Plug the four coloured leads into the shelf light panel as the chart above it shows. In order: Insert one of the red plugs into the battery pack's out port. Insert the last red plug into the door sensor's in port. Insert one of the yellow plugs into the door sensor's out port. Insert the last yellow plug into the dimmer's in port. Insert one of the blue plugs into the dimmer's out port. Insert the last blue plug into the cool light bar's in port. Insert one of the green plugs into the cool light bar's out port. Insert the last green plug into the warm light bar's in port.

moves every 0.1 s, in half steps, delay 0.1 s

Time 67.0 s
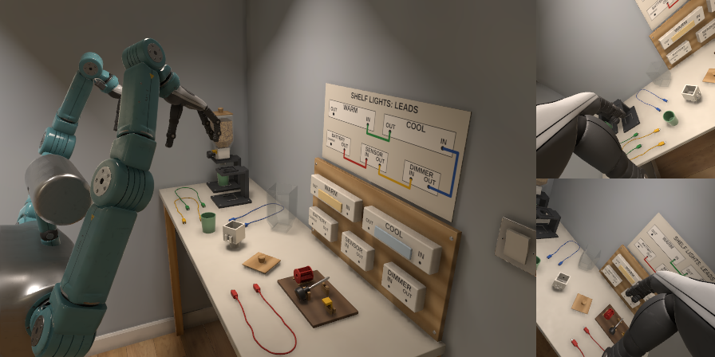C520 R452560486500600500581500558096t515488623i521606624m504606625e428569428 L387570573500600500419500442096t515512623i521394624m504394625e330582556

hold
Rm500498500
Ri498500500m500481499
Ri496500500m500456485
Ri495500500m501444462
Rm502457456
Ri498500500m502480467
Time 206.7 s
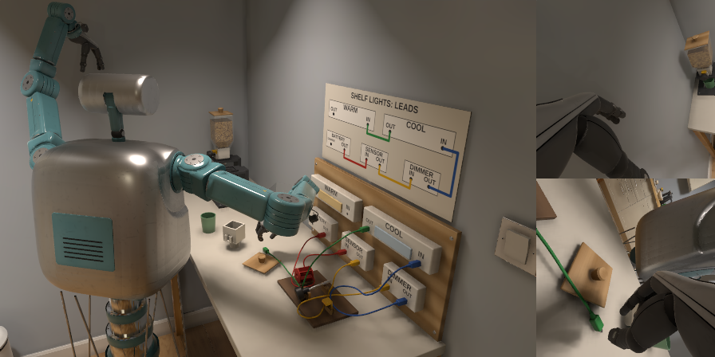C520 R498660547482591538409500458014t515527624i515566625m507544574e509605476 L326530649500600500479500402096t515512623i521394624m504394625e304542592

R497522499500506500500t500502500i500498500
R497536499500508500500t500505499i500495499e494512496
R497546497500508500500t500499500i500501500
R497542499500506500500
R499532498
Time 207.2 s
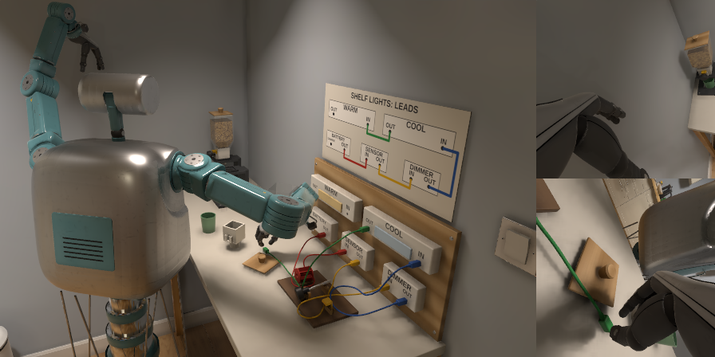C520 R497669547484591539407500463009t515530624i516563625m507544574e508607476 L326530649500600500479500402096t515512623i521394624m504394625e303542593

R500522500
R500516500
hold
hold
R500502500t501504499i500498499
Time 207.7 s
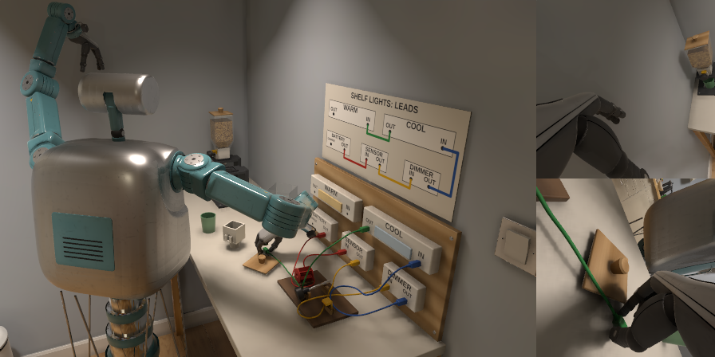C520 R497672547484591539407500463010t515529624i516564625m507544574e509607476 L326530649500600500479500402096t515512623i521394624m504394625e303542593

Rt501511498i501491498m500500497
Rt502517495i502485495
Rt502515495i502486495m500500497
Rt501508498i501492498m500500497
Rt500503500i500497500m500500497
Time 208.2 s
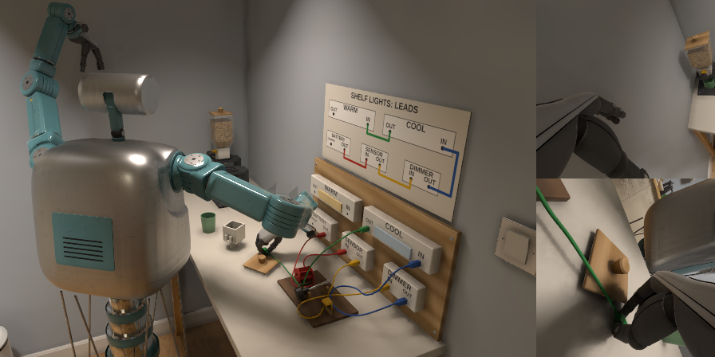C520 R497673547485591539407500463002t515535623i516559624m507544571e509607476 L326530649500600500479500402096t515512623i521394624m504394625e303542593

Rm500500497
Rt501505499i501495499m500500497
Rt501508498i501493498m500500497
Rt502510497i502492497m500500497
Rt502511496i502490496m500500497
Rt502513495i502488495m500500497
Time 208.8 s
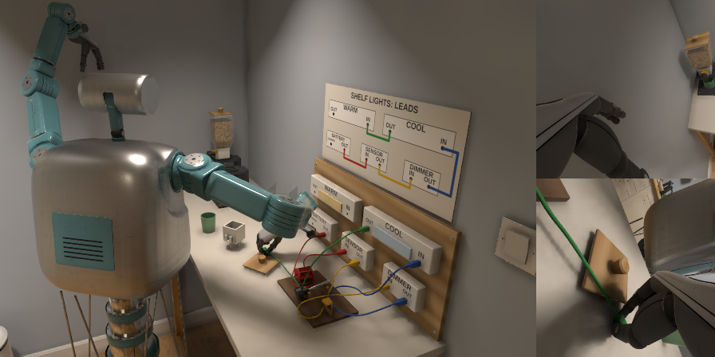C520 R497672547484591539407500463002t515535624i516559624m507544566e509607476 L326530649500600500479500402096t515512623i521394624m504394625e303542593

Rt502513495m500501498
Rt501512496i501488496m500501498
Rt501506498i501494498
Rt501504499i501496499
hold
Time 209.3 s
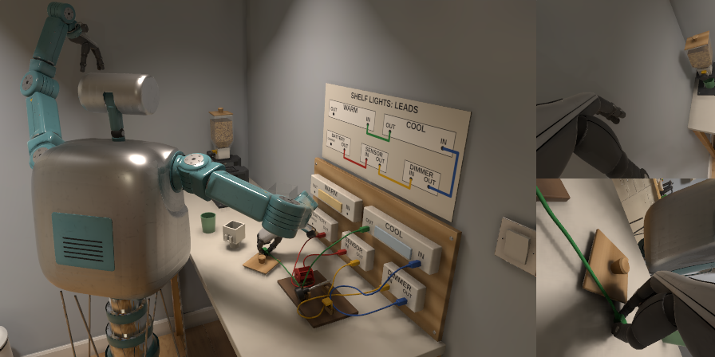C520 R497672547484591539407500463003t515535623i516559624m507545563e509607476 L326530649500600500479500402096t515512623i521394624m504394625e303542593

Rt501506499i501495499
Rt501508498i501493498
Rt501506499i501495499
R500496500500502500500t501508498i501493498
R500488500500506500500t501510497i501491497
R501466497500514500500t501505498i500495498
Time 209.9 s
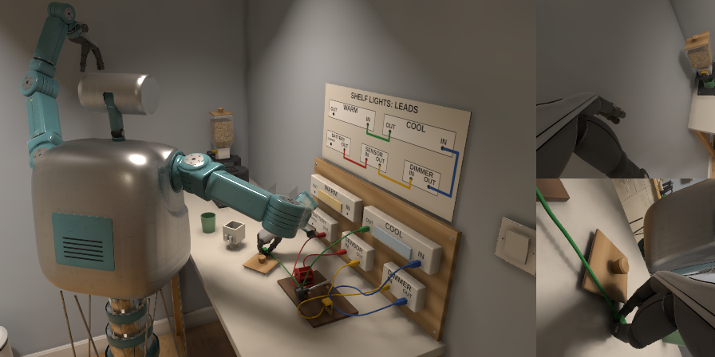C520 R497672547485591539407500464003t515535624i516560625m507545562e508607476 L326530649500600500479500402096t515512623i521394624m504394625e303542593

R503436497500528500500
R509408494500542500500i501495499e458504450
R517386493501556502500t501506498i501494498e450506445
R531378485503562501500t501508498i501492498
R547384472503564501500t501510497i501490497
